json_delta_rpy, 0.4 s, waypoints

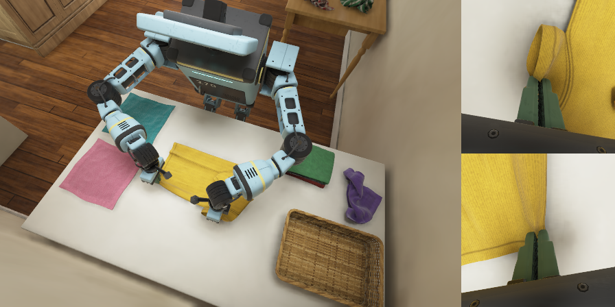R 560 -121 29, 9 1 -100, 100 0 9, 3. L 623 179 61, 9 -1 -100, -100 1 -9, 3. Base. Camera 810 249 969, -45 -10 -88, -31 95 5

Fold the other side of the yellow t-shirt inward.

{"right": {"position": {"x": -11.7, "y": -0.3, "z": 10.5}, "rotation": {"roll": 0.0, "pitch": -6.5, "yaw": -0.5}, "grip": 0.00}, "left": {"position": {"x": -39.0, "y": 1.3, "z": 25.8}, "rotation": {"roll": 0.0, "pitch": -5.9, "yaw": 0.0}, "grip": 0.01}}
